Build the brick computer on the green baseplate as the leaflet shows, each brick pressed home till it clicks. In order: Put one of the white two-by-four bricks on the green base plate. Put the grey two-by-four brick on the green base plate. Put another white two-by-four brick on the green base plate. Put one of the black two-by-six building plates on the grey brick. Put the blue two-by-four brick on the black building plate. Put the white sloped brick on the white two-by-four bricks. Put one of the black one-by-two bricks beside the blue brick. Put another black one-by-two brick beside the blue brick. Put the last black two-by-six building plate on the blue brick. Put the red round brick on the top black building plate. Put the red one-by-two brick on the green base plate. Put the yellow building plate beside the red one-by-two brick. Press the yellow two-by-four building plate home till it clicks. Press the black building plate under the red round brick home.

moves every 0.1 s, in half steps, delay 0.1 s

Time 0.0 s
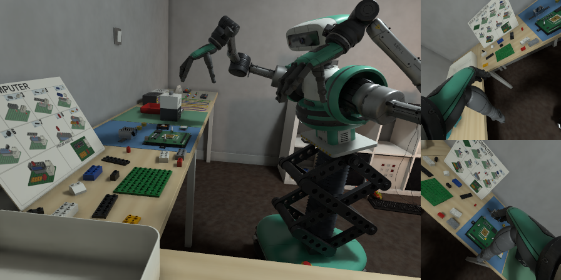C518 R489524503500600500401500486096t515488623i521606624m504606625r487607622l472604602e535511580 L559522414499600501599500514096t515512623i521394624m504394625r487393622l472396602e643530392

hold
B502501500
B506505500
B511511500
B516517500
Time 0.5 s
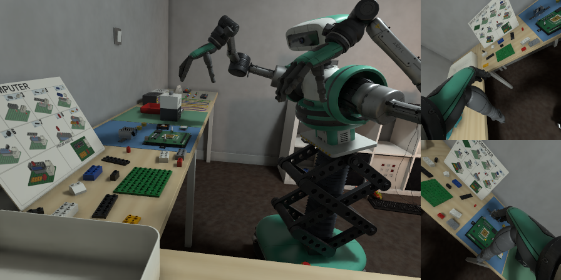C518 R488524502500600500401500486096t515488623i521606624m504606625r487607622l472604602e534511580 L558522413499600501599501514096t515512623i521394624m504394625r487393622l472396602e642530391

B522522500
B527527501
B531530501
B534533500
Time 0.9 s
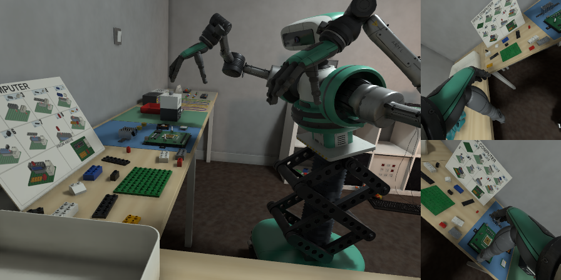C518 R480524490500600500401500486096t515488623i521606624m504606625r487607622l472604602e527511569 L549522402499600501599501514096t515512623i521394624m504394625r487393622l472396602e634530381

B536535500
B538538501
B539539501
B540539500
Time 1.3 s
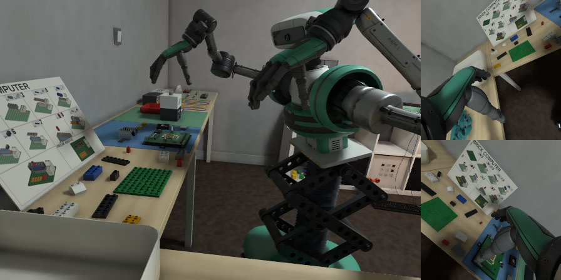C518 R466524472500600500401500486096t515488623i521606624m504606625r487607622l472604602e514511552 L536522384499600501599501514096t515512623i521394624m504394625r487393622l472396602e622530364

R500500500 L500500500 B539538500
B537536501
B534534501
B531531500
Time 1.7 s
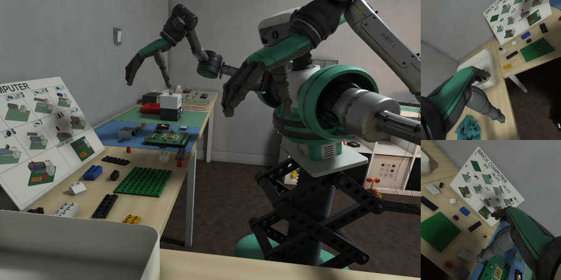C518 R452524453500600500401500486096t515488623i521606624m504606625r487607622l472604602e499511533 L522522365500600501599500514096t515512623i521394624m504394625r487393622l472396602e608530346

B528528500
B524523501
B519518501
B513513500
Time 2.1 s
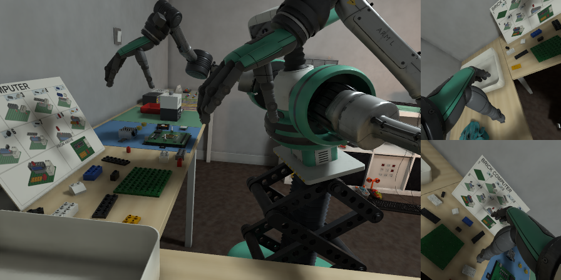C518 R442524440500600500401500486096t515488623i521606624m504606625r487607622l472604602e489511520 L512523352500600501599500514096t515512623i521394624m504394625r487393622l472396602e597530332

B507508500
hold
hold
hold
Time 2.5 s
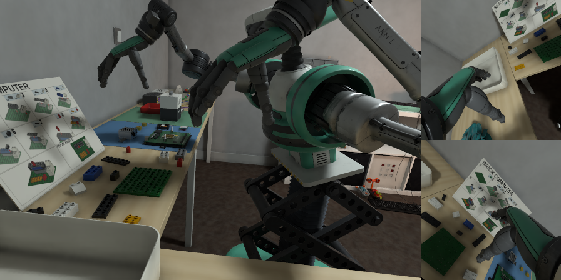C518 R440524437500600500401500486096t515488623i521606624m504606625r487607622l472604602e486511515 L510522349499600501599500514096t515512623i521394624m504394625r487393622l472396602e594530328

hold
hold
hold
hold
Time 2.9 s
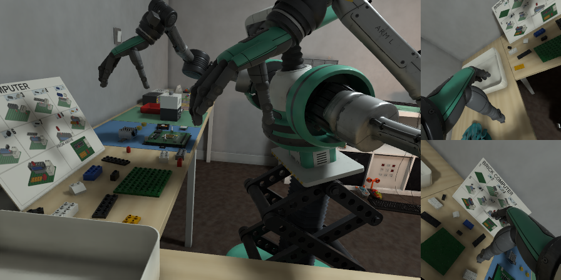C518 R440524437500600500401500486096t515488623i521606624m504606625r487607622l472604602e486511515 L510522349499600501599500514096t515512623i521394624m504394625r487393622l472396602e595530328

hold
hold
Li499500500m500513500r500505501
Li496500500m500539491r500528499l501515506
Li495500500m501556468r501560478l505546502
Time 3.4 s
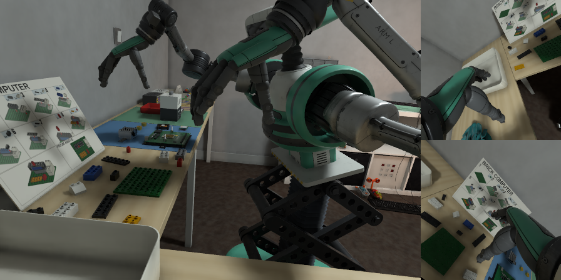C518 R440524437500600500401500486096t515488623i521606624m504606625r487607622l472604602e486511515 L510522349499600501599500514096t515512623i521394624m504402625r487396622l472396602e594530328

Li495500500m502546454r502559452l507563477
Lm502523460r504534448l506547454
Lm501506479l504519458
Lr500500488l500500480
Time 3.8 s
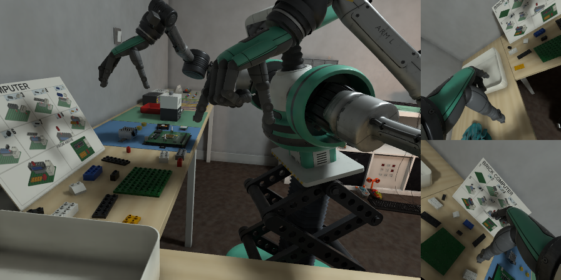C518 R440524437500600500401500486096t515488623i521606624m504606625r487607622l472604602e486511515 L510522349499600501599500514071t515512623i515395624m506456578r490460573l479463573e594530328

Lr500499497l500498494
Lr500500499l500499497
Lr500500499
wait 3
L501500498
L498500495502498501500
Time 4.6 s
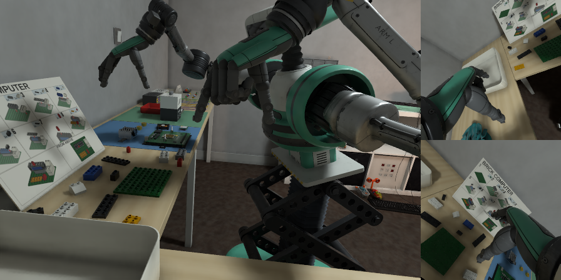C518 R440524437500600500401500486096t515488623i521606624m504606625r487607622l472604602e486511515 L510522349499600501599500514072t515512623i515395624m506456575r490460566l478461560e594530328

L497502489503496502500
L495504484505496503500e502512504
L495506476506494501500e502516501
L492508470508492502500e499520502
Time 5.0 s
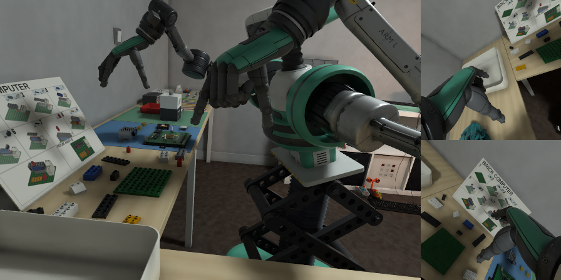C518 R440524437500600500401500486096t515488623i521606624m504606625r487607622l472604602e486511515 L510523347498600504599501517072t515512623i515395624m506456575r490460566l478461560e595531328

L489514466510490503500e501524503
L488516464511490504500e502528504
L488520461513490505500e500534504
L483526458513490505500e497536505
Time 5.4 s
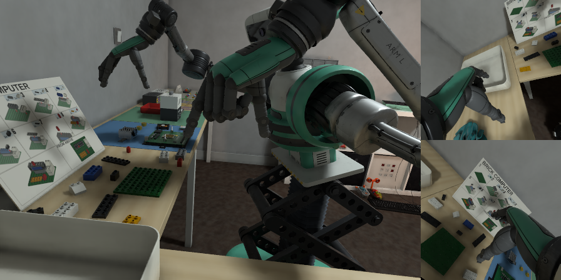C518 R440524437500600500401500486096t515488623i521606624m504606625r487607622l472604602e486511515 L507526339495599511597502524071t515512623i515395624m506456575r490460566l478461560e595536329

L478532458516490504500e493538505
L474538460516490504500e487540506
L471546463516490504500e482546508
L465550469518492505500e476546509
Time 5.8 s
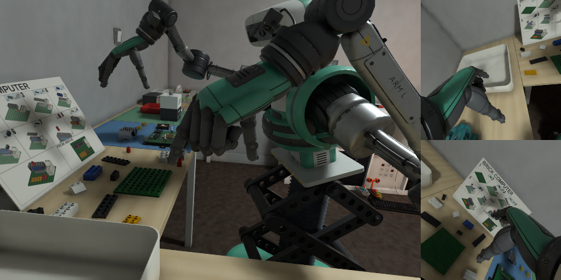C518 R440524437500600500401500486096t515488623i521606624m504606625r487607622l472604602e486512515 L502533330491597522595502532071t515512623i515395624m506456575r490460566l478461560e593544330

L458556474519494504500e469548510
L450560483517496503500e462546511
L441564494515500502500e456546512
L433564505513502501500e448544514
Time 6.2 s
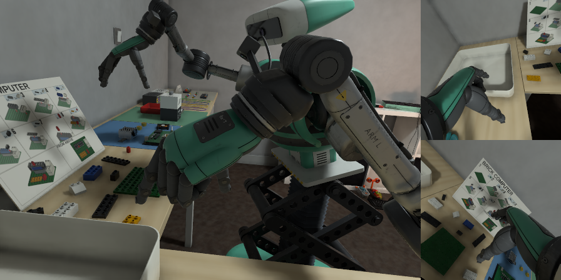C518 R440524437500600500401500486096t515488623i521606624m504606625r487607622l472604602e486511515 L493546325488593534593499536071t515512623i515395624m506456575r490460566l478461560e587554332

L426562518512504500500e441540515
L419558532512506500500e436534516
L414556546507510499500e430530518
L411548555503512499500e427522519
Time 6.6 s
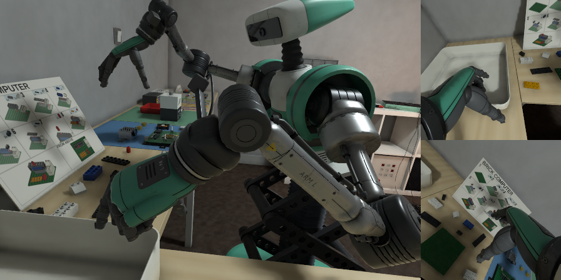C518 R440524437500600500401500486096t515488623i521606624m504606625r487607622l472604602e486511515 L477559330490590543595495532071t515512623i515395624m506456575r490460566l478461560e574562334

L409540563500514500500e425514519
L411530571496516500500e424506521
L413524577493516501500e424500521
L418516580488516500500e428492521
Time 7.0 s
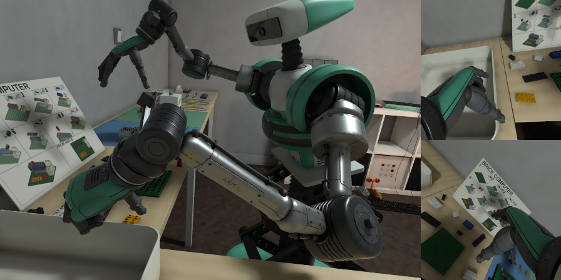C518 R440524437500600500401500486096t515488623i521606624m504606625r487607622l472604602e486511515 L457567343497590543598494521071t515512623i515395624m506456575r490460566l478461560e558565338

L423510578486516501500e431486521
L430508578483518502500e434482522
L436500572480516503500e440476521
L444494567479514504500e443472518
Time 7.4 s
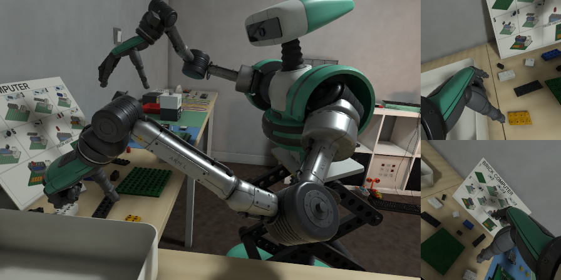C518 R440524437500600500401500486096t515488623i521606624m504606625r487607622l472604602e486511515 L441570359502595533599495509072t515512623i515394624m506456575r490460566l478461560e542562342

L450492559479514504500e451470518
L457490551479512504500e455470518
L462486543479510504500e461468517
L469488535479508504500e467472513
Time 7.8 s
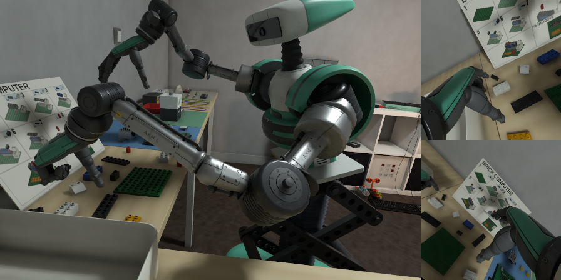C518 R440524437500600500401500486096t515488623i521606624m504606625r487607622l472604602e486511515 L431568369502599517600498500072t515512623i515394624m506456575r490460566l478461560e531555347

L473488528482508504500e472474512
L477488524486506504500e478476510
L481488517488504505500e483480509
L489490512489502503500e488486505
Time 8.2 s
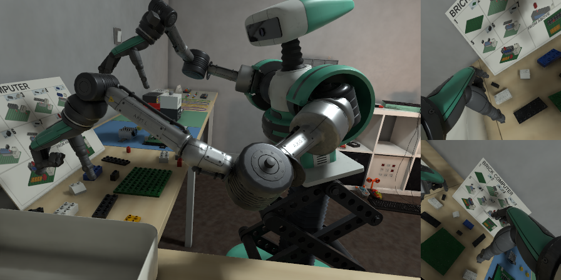C518 R440524437500600500401500486096t515488623i521606624m504606625r487607622l472604602e486511515 L425566374501600504600499495072t515512623i515394624m506456575r490460566l478461560e524549349

L493494508493502501500e494492503
L496498502497502501500
hold
hold
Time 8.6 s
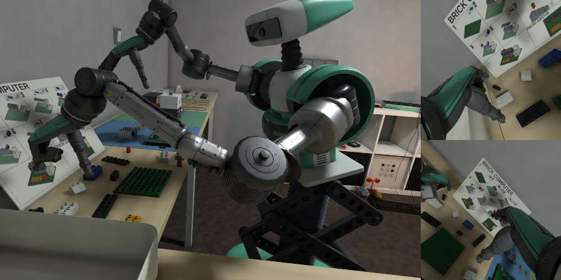C518 R440524437500600500401500486096t515488623i521606624m504606625r487607622l472604602e486511515 L423565376500600500600500493072t515512623i515394624m506456575r490460566l478461560e522547350

hold
hold
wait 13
R503500527 L502526501t500497501i500508502
R507500557 L502552501t500492502i500514502
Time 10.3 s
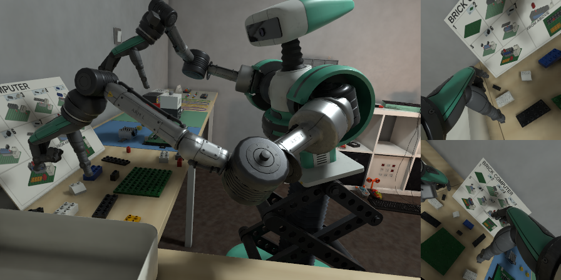C518 R440524437500600500401500486096t515488623i521606624m504606625r487607622l472604602e486511515 L423565375500600500600500493072t515512623i515394624m506456575r490460566l478461560e522547350

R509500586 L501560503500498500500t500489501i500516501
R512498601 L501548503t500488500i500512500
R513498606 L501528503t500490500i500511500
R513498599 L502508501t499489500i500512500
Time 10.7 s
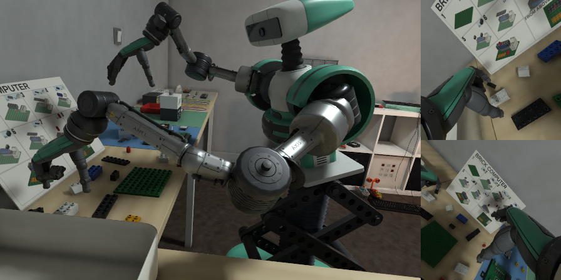C518 R442524453499600500401499486096t515488623i521606624m504606625r487607622l472604602e489514530 L423576376500600500600500494051t515501625i515412625m506456575r490460566l478461560e525552350

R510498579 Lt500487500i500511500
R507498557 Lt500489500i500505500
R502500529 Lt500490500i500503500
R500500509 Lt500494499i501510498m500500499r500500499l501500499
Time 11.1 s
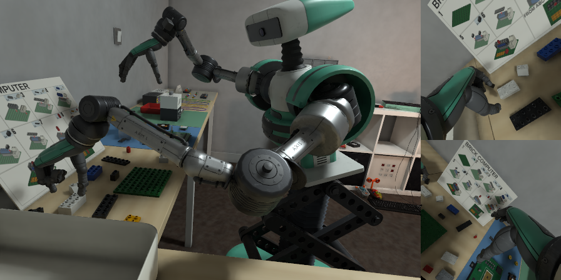C518 R444524471499600500401499486096t515488623i521606624m504606625r487607622l472604602e495517544 L423577376500600500600500494031t515487625i515424625m506457575r490460566l478461560e525552350

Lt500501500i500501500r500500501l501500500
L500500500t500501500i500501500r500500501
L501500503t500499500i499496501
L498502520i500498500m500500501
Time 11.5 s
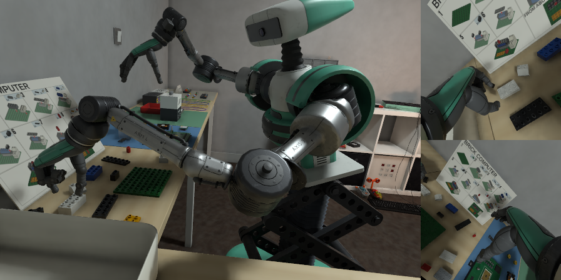C518 R444524472500600500401500486096t515488623i521606624m504606625r487607622l472604602e495517545 L423578376500600500600500494026t515484624i515427625m506457574r490460566l479461560e525552350

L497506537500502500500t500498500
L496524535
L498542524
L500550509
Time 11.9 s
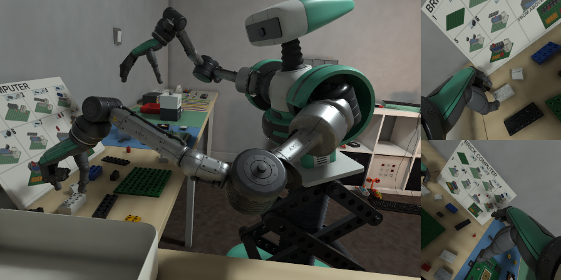C518 R444524472500600500401500486096t515488623i521606624m504606625r487607622l472604602e495517545 L422580381500600500600500493025t515481624i515425625m506457575r490460567l479461560e524553352

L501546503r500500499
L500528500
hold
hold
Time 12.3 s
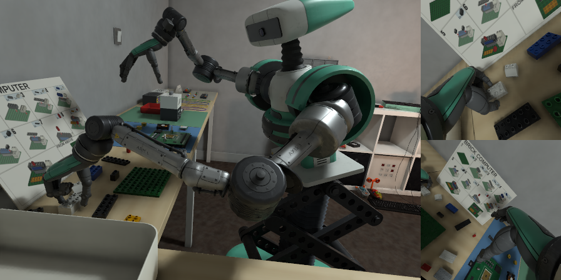C518 R444524472500600500401500486096t515488623i521606624m504606625r487607622l472604602e495517545 L422589383500600500600500493025t515481624i515425625m506457575r490460566l479461560e525557353

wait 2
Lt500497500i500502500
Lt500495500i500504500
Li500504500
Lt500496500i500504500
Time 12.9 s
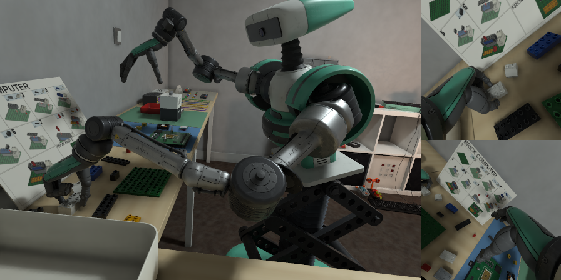C518 R444524472500600500401500486096t515488623i521606624m504606625r487607622l472604602e495517545 L422589383500600500600500493021t515478624i515428625m506457575r490460566l479461560e525557353

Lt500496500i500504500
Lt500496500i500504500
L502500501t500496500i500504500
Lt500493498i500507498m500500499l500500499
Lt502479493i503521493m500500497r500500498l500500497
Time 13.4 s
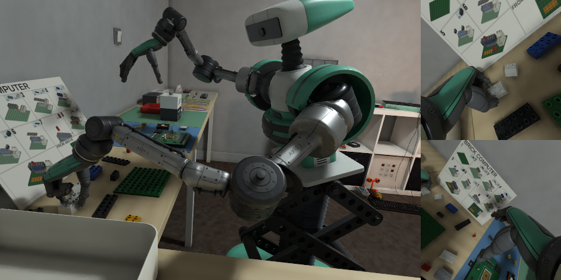C518 R444524472500600500401500486096t515488623i521606624m504606625r487607622l472604602e495517545 L422589383500600500600500493015t515474625i515431626m506457574r490460566l479461560e525557353

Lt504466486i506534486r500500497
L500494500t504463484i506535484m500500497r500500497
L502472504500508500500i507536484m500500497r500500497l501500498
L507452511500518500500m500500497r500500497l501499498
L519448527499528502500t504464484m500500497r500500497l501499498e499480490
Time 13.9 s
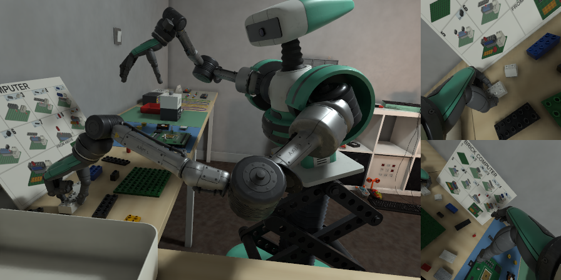C518 R444524472500600500401500486096t515488623i521606624m504606625r487607622l472604602e495517545 L423587383500600500600500491012t515472624i515432625m506456571r490460563l479460557e524556353

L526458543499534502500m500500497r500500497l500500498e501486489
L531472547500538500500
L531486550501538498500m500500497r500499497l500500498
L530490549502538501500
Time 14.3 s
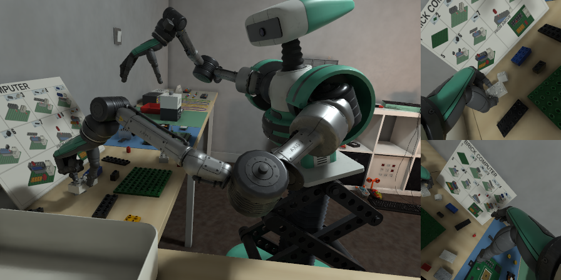C518 R444524472500600500401500486096t515488623i521606624m504606625r487607622l472604602e495517545 L427579391500600499595500468012t515472624i515432625m506456567r490460559l479460554e524554352

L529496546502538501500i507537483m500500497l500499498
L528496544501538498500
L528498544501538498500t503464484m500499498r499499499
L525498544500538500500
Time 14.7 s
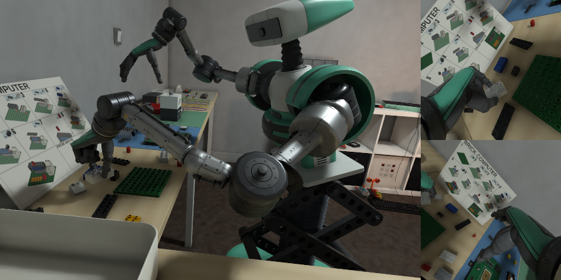C518 R444524472500600500401500486096t515488623i521606624m504606625r487607622l472604602e495517545 L433577401500600500582500443012t515472624i515432625m506456564r490459557l478459552e524554352

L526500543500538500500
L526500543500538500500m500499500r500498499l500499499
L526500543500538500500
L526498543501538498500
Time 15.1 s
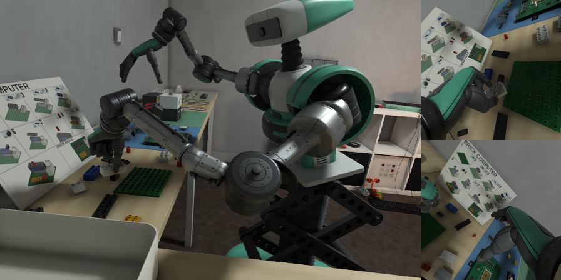C518 R444524472500600500401500486096t515488623i521606624m504606625r487607622l472604602e495517545 L438577411500600500563500422013t514472624i515432625m506455563r490458556l478459551e522555355

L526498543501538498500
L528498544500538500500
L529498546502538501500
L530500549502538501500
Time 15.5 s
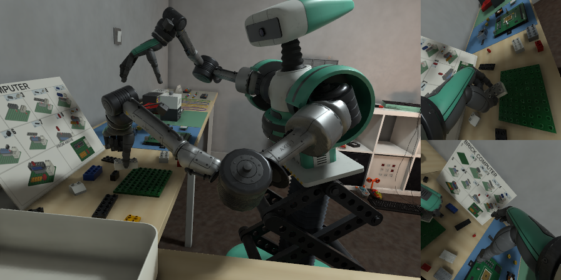C518 R444524472500600500401500486096t515488623i521606624m504606625r487607622l472604602e495517545 L444577420500600500538500408013t514472624i515432625m506455563r490457556l478458551e519556359

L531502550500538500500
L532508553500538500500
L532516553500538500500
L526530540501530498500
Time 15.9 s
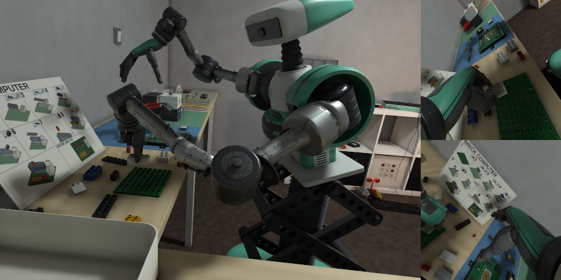C518 R444524472500600500401500486096t515488623i521606624m504606625r487607622l472604602e495517545 L450578431500600500511500401013t514472624i515432625m506455563r490457556l478458551e516556365

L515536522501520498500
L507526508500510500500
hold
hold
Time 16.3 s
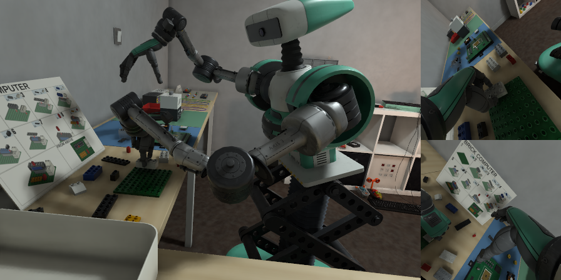C518 R444524472500600500401500486096t515488623i521606624m504606625r487607622l472604602e495517545 L454585437500600500494500400013t514472624i515432625m506455563r490457556l478458551e515559369

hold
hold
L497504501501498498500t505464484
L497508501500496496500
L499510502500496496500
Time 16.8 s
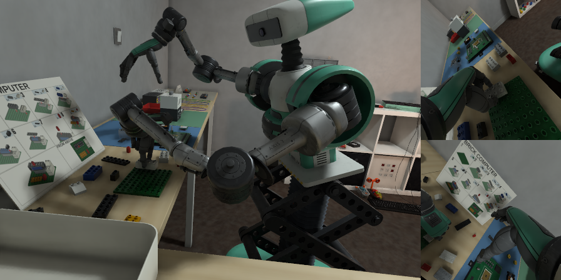C518 R444524472500600500401500486096t515488623i521606624m504606625r487607622l472604602e495517545 L453585437501600501495501400013t514472624i515432625m506455563r490457556l478458551e515559369

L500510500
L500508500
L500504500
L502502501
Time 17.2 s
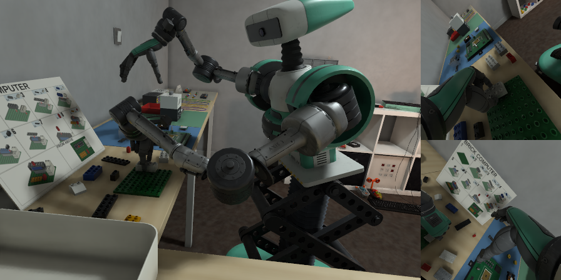C518 R444524472500600500401500486096t515488623i521606624m504606625r487607622l472604602e495517545 L453587437503600501496501400013t514472624i515432625m506455563r490457556l478458551e515559370

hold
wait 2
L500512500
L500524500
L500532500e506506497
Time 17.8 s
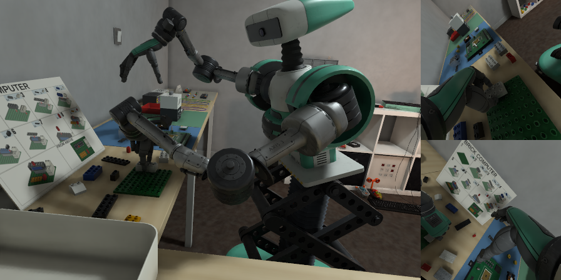C518 R444524472500600500401500486096t515488623i521606624m504606625r487607622l472604602e495517545 L453588437502600501496501400013t515472624i515432625m506455563r490457556l478458551e515560370

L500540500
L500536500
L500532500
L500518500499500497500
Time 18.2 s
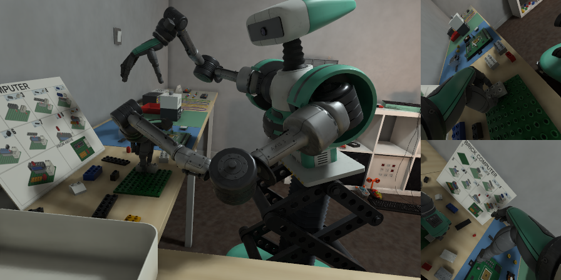C518 R444524472500600500401500486096t515488623i521606624m504606625r487607622l472604602e495517545 L453589437501600501496502400013t514472624i515433625m506455563r490457556l478458551e516560369

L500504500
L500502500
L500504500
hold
